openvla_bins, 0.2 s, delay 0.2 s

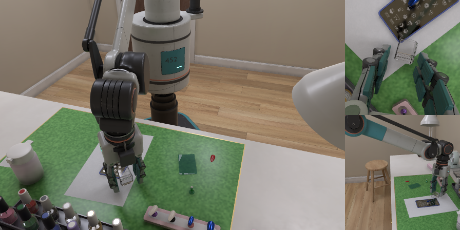R -116 153 653, -4 72 69, 91 -26 33, 49. Camera 545, -2 -81 -59

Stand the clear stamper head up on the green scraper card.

128 128 128 128 128 128 105
